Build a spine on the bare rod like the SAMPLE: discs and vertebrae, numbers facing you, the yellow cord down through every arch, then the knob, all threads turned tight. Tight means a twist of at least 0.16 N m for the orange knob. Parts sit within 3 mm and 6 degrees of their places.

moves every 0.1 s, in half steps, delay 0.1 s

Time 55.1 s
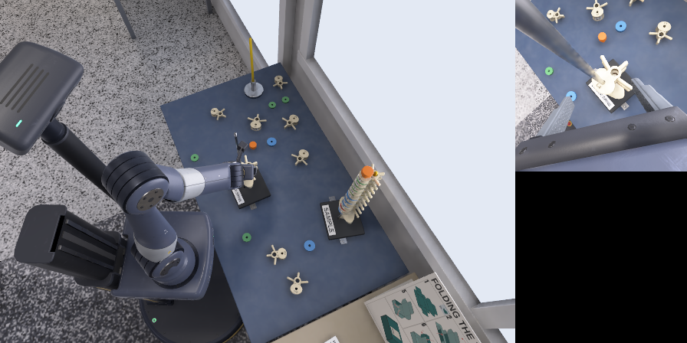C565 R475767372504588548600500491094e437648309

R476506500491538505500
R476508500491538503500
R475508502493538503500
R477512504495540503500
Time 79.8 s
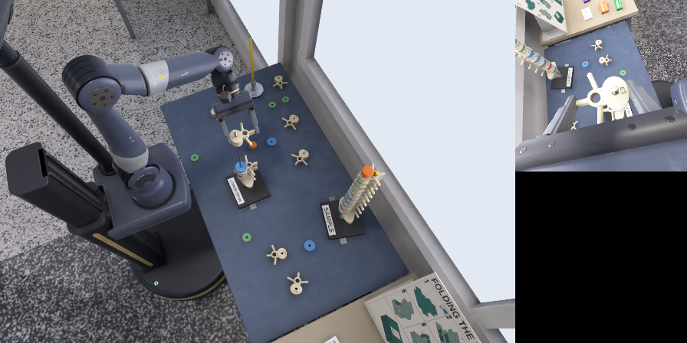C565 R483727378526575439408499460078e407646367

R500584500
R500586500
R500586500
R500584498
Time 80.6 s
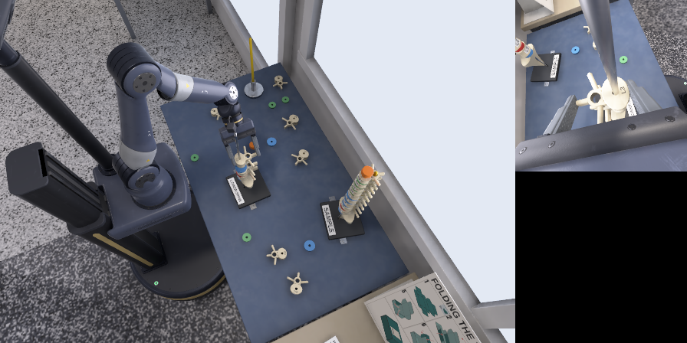C565 R483763378526575439408499460078e426652382

R500530498
hold
R498504500
hold
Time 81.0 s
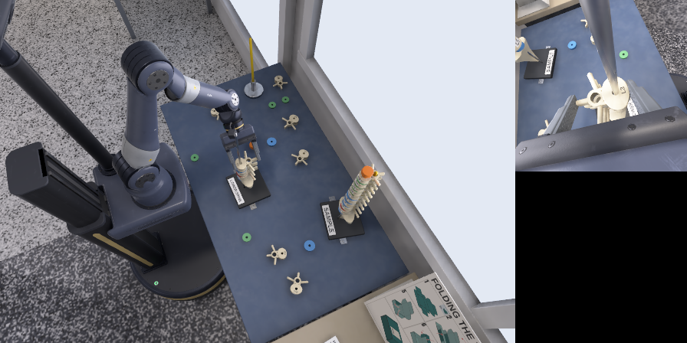C565 R483770378526575439408499460078e431655386

hold
R500500498500500500515
hold
hold
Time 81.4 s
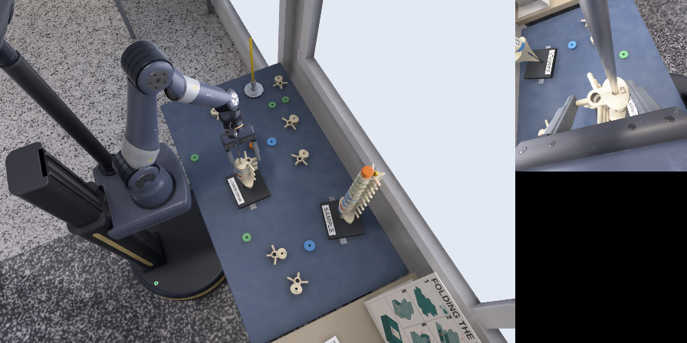C565 R483770378526575439408499460082e431655386

hold
R498496500
R495482507
R493466519
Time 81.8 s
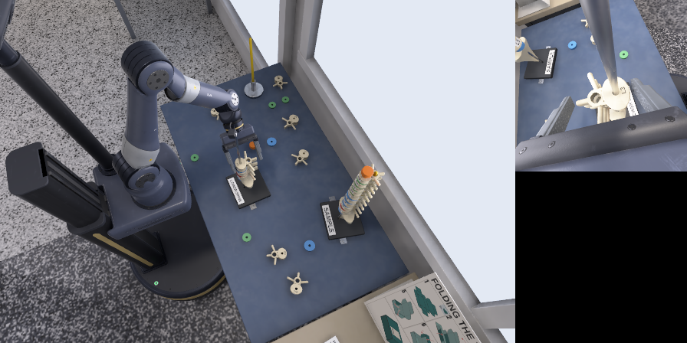C565 R483770378526575439408499460093e431655386

R493460545500502500500
R495470570500502500467
R506502586500502500500
R520536588500504500500
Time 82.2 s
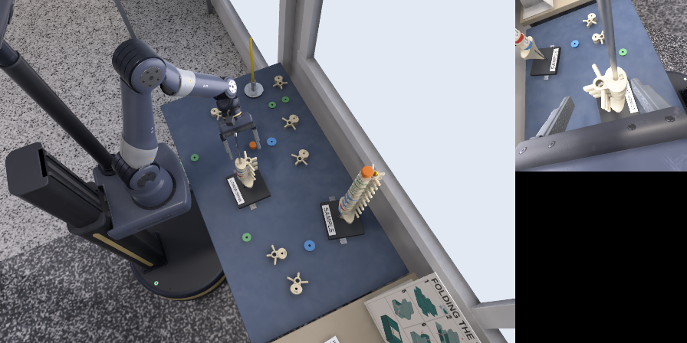C565 R481763388526575439408500461093e426654387

R531556584500504500500
R536564579
R537568573502502500500
R539570571502502500500
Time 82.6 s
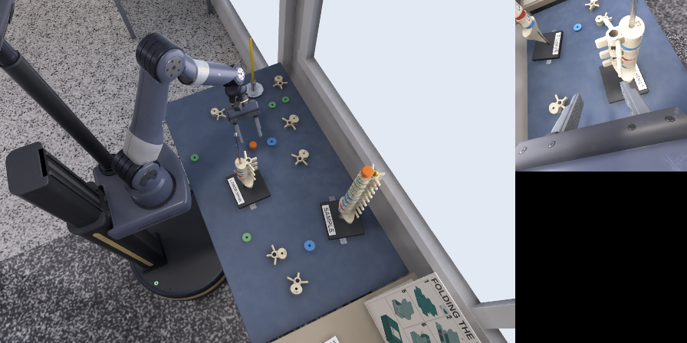C565 R487773406524574437407499463060e436665402

R540572567502502500500
R540574567500502498500
R540574565500502498500
R540574563
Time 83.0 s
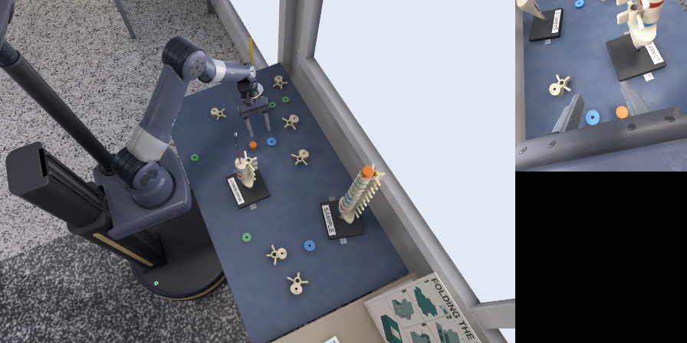C565 R495789422523574437406499465060e445681416

R536570552502500500500
R530560539
R521546522
R511532506502500498500
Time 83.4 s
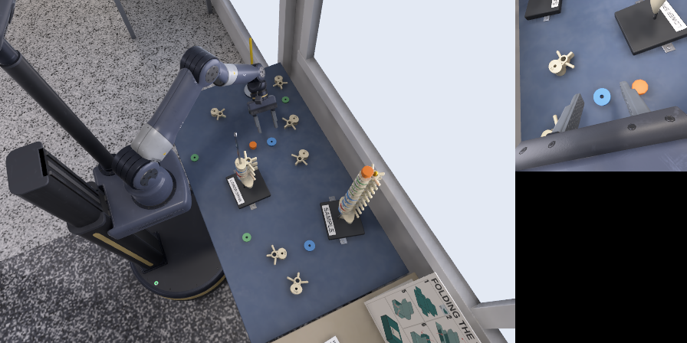C565 R502804434522574437406499466060e452700425

R505516497
hold
R500498498500500500500
hold
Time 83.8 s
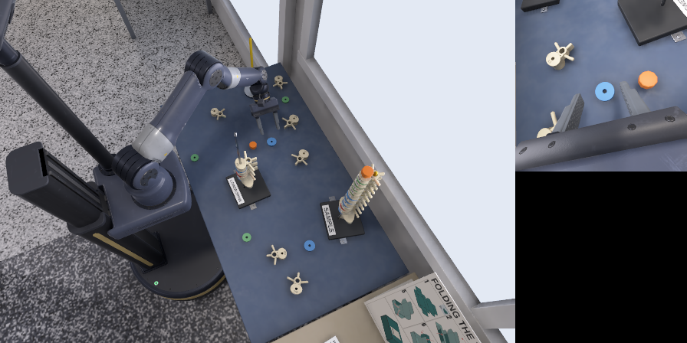C565 R504809435522574437406500466060e453704426

hold
R498498498
hold
R496498497
R496496497
hold
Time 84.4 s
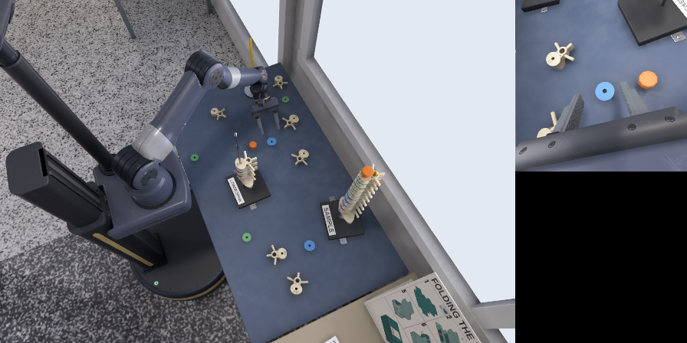C565 R504809435522574437406499466060e453704426

hold
hold
R502512490
R505526481
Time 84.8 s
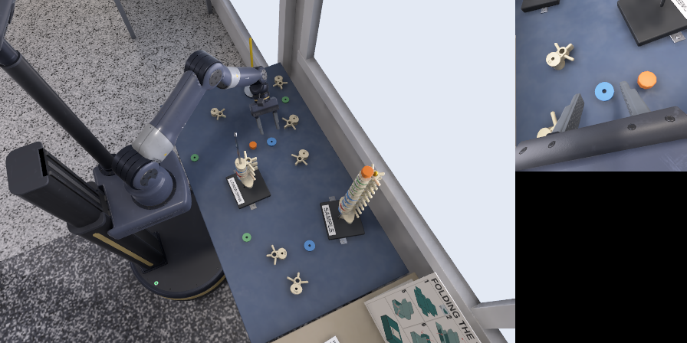C565 R504809435522574437406500466060e453704426

R506538475
R506542477
R505542481
R504536487
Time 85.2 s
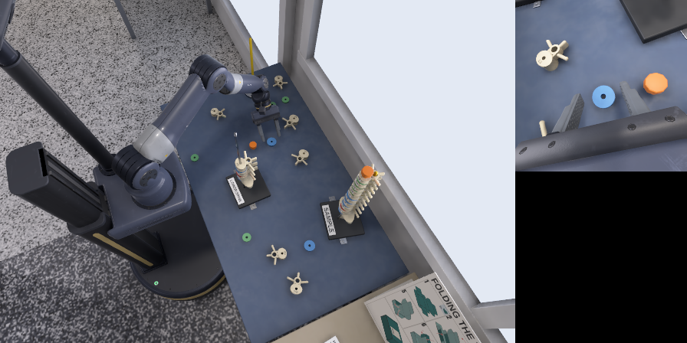C565 R505817430522574437406499466060e456708426

R502528490
R501520496
hold
R498500498
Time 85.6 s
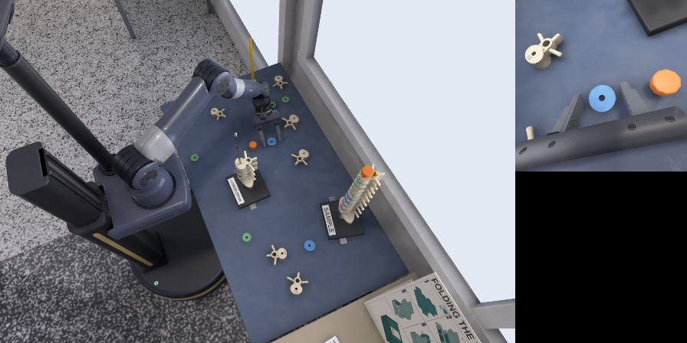C565 R506823429522574437406499466060e457713426

hold
R498498498500500500460
R498498498500500500460
R498498498500500500460
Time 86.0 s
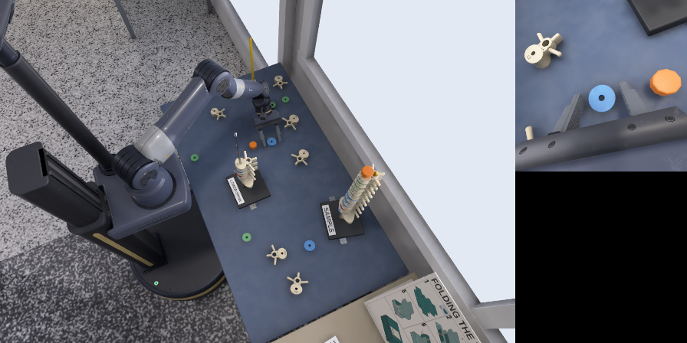C565 R506823429522574437406499466054e457713426

R498498498500500500460
R500498498500500500460
hold
hold
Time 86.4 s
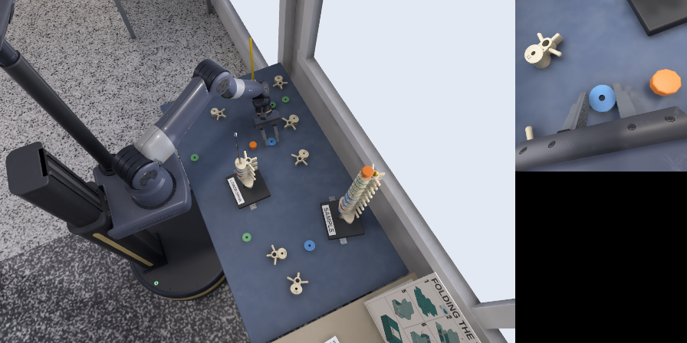C565 R506823429522574437406499466040e457713426

hold
R496480497
R495456495
R492426489
R489406480
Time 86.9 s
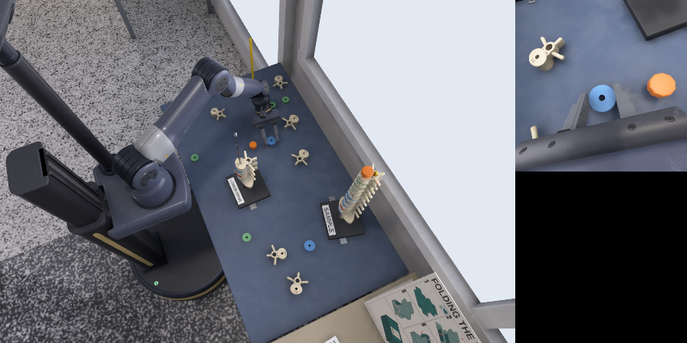C565 R505819429522574437406499466040e457709426

R484396473
R480396470500502500500
R479396468
R479398464
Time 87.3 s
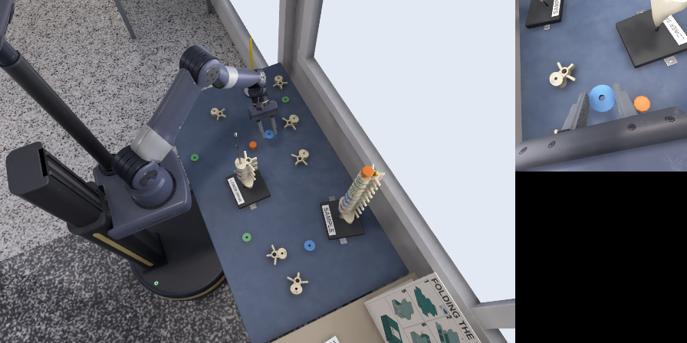C565 R502798424522575437406500466040e451690419

R477398464
R477398464
R477398464
R478398462
